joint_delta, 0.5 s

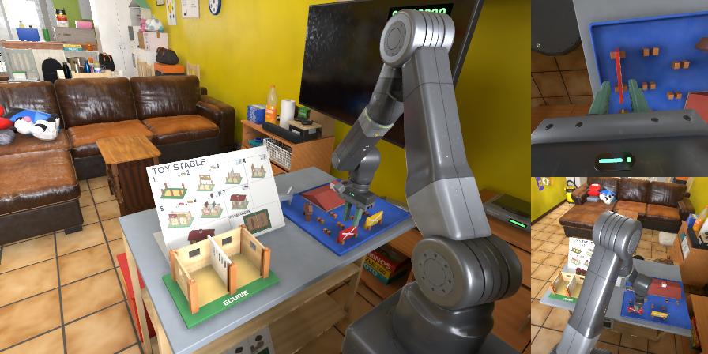R joints 20 43 102 0 35 68, 437 -209 845, 0 0 -100, 100 4 0, 28. Torso joints 465. Base. Camera -46 508 1383, 73 -53 -44, -57 -82 6

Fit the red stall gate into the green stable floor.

R500552500500448500500 B500500500
